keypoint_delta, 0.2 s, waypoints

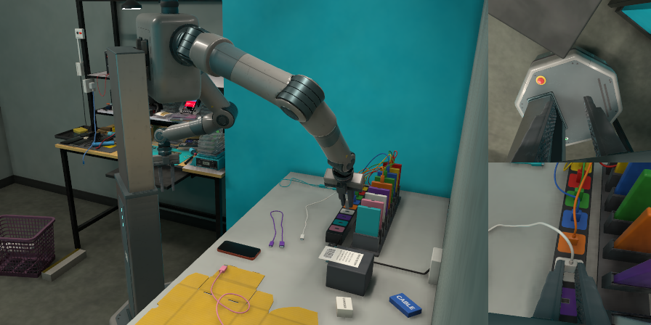R 372 703 1485, 24 83 50, 90 0 -44, 16. L -369 868 1995, 6 97 -23, 97 0 26, 40. Base. Camera 1605, 0 35 94, 100 0 0

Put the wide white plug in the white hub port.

R496508493520490504491490518 L500500500
